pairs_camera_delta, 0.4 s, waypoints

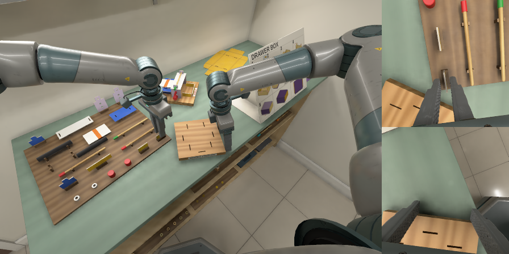R 134 41 696, 20 61 76, 16 75 -64, 100. L -121 18 675, 0 65 76, -70 -54 46, 19. Base. Camera 576, 0 -65 -76

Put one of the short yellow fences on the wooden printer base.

R: position x=+0 y=+0 z=+0 | L: position x=+0 y=+8 z=+9 rotation rx=+0.1 ry=+0.1 rz=-0.1 | base forward=+0 left=+0 turn_left=+0.0
